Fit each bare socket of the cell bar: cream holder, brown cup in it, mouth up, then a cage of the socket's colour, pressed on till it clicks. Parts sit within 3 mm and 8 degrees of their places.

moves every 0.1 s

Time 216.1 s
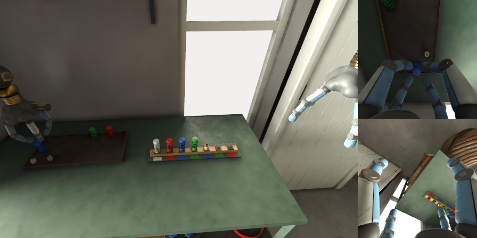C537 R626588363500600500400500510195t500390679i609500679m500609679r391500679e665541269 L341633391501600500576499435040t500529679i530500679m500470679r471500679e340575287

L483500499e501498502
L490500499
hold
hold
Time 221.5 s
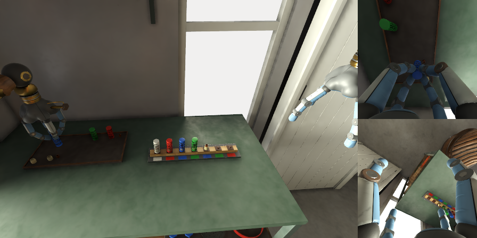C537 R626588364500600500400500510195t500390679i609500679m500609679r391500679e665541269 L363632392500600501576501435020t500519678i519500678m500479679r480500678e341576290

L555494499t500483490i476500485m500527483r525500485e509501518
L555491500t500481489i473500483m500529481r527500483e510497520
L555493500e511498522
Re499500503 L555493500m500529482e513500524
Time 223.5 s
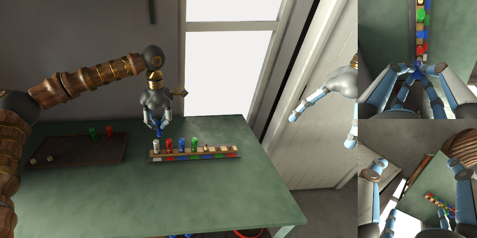C537 R626589363500600500400500510195t500390679i609500679m500609679r391500679e664540268 L483618394500600500576500435020t500519678i519500678m500479678r480500678e393566344

L553493500i480500489m500522487r521500488e546495519
L553492500i482500490m499521488r519500489e547495517
L553494499i480500489m499522487r521500488e548497515
L553497499e548498512
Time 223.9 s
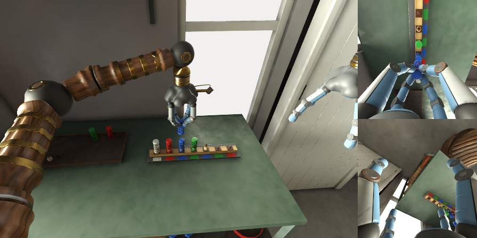C537 R625589363500600500400500510195t500390679i609500679m500609679r391500679e664540268 L507615395500600500576500435020t500519678i519500678m500479678r480500678e413563351

L552503500t500484491i477500487m500525485r523500486e549500510
L550511500t500482489i475500485m500527483r526499484e548506508
L542520499t500481488i474500483m500529481r527499483e539510505
L530528499m500529482
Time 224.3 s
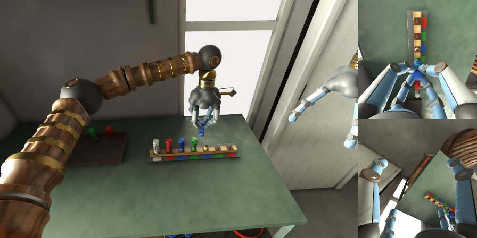C537 R625589363500600500400500510195t500390679i609500679m500609679r391500679e664540268 L529620395500600499576500435020t500519678i519500678m500480678r480500678e433564355

L518530499t500481489r527500483
L509528499
L503522499
L500514499t500484491i477500487m499526485r524500486
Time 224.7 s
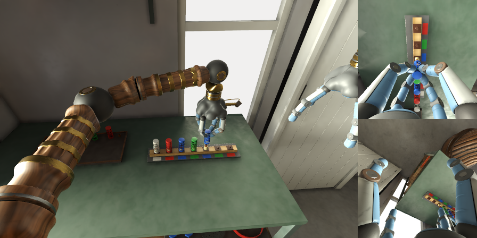C537 R625588363500600500400500510195t500390679i609500679m500609679r391500679e664540268 L534632395500600500576500435019t500519678i519500678m500480678r480500678e438571355

L499507499t500487493i482500490m499521488r519500489
hold
hold
hold
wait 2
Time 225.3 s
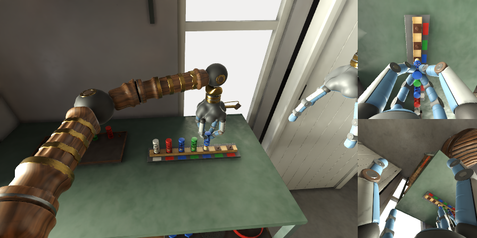C537 R625589363500600500400500510195t500390679i609500679m500609679r391500679e664540268 L535634395500600500576500435020t500519678i519500678m500479679r479500678e437572355

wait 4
L497500499
hold
L498499499
hold
hold
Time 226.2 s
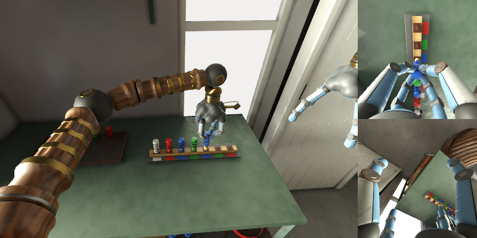C537 R625589363500600500400500510195t500390679i609500679m500609679r391500679e664540268 L534634395500600500576500435020t500519678i519500678m500479679r479500678e437572355

hold
L499501499t500486492i481501489m500522487r520499488
L499503499e503501500
L499504499e503501500
L499504499e503503500
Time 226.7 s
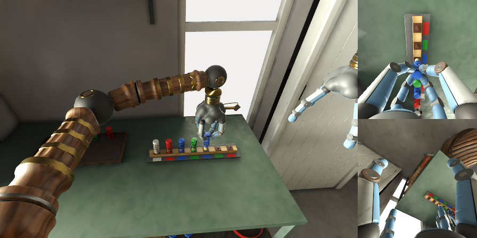C537 R625589363500600500400500510195t500390679i609500679m500609679r391500679e664540268 L534636395500600500576500435020t500519678i519500678m500479679r480500678e437573355

L499505499e503504500
L499504500
L499503499
L499504498
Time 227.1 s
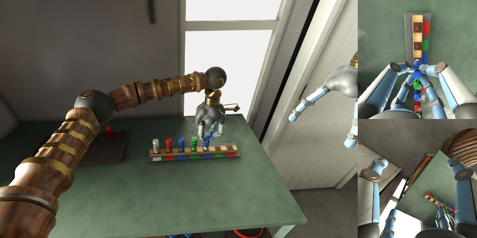C537 R625588363500600500400500510195t500390679i609500679m500609679r391500679e664540268 L534637395500600500576500435020t500519678i519500678m500479679r480500678e437573355

L499504499
L499504499
L499504499
L499504499
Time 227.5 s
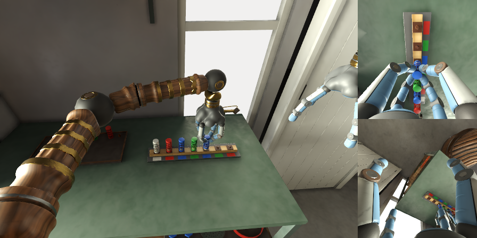C537 R625588363500600500400500510195t500390679i609500679m500609679r391500679e664540268 L534639395500600500576500435020t500519678i519500678m500479679r480500678e437575355

L499504499
L499504499i481500489r520500489
L498503499
L498503499
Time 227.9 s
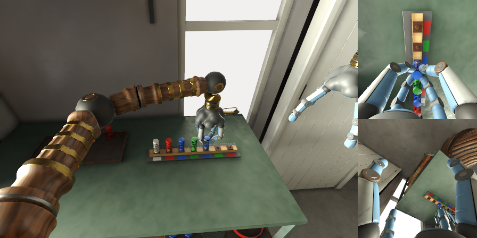C537 R625588363500600500400500510195t500390679i609500679m500609679r391500679e664540268 L534641395500600500576500435020t500519678i519500678m500480678r480500678e437576355

L499503499t500485491i480500488m499524486r521500488
L499504499t500483490i477500486m499526484r524500486
L498506499t500481488i474500484m499529481r527500483
L498507499t500480488i473500483m500530480r528500482
L498508499
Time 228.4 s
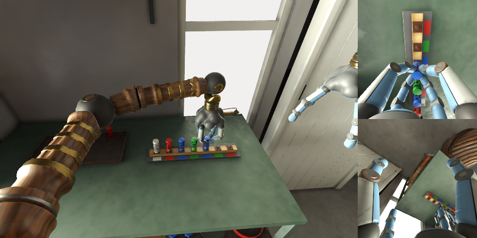C537 R625588363500600500400500510195t500390679i609500679m500609679r391500679e664540269 L534642396501600501576500435019t500519678i519500678m500480678r480500678e437576356

L498509499r528500483
L498511499i472500482m500529482r528500482
L498512499
L498513499
L498515499
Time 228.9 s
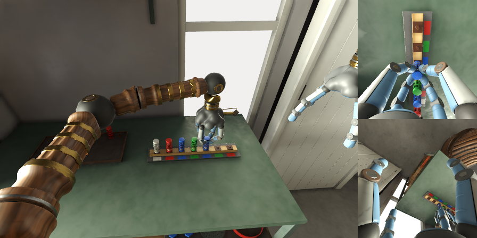C537 R625588364500600500400500510195t500390679i609500679m500609679r391500679e664540270 L535642396501600501576500435019t500519678i519500678m500480678r480500677e437577356

L499500499
hold
L499500499
hold
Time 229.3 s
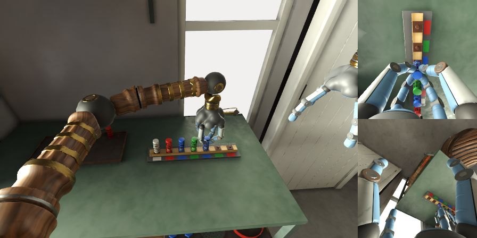C537 R625588363500600500400500510195t500390679i609500679m500609679r391500679e664540269 L534642395500600500576500435019t500519678i519500678m500480678r480500678e437577355

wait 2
L498498499t500485492i479500488m500522487r521500488
L498497499
L499497499t500486492i480499489m500521488r520500489
Lt500483490i477499486m500524486r523500486
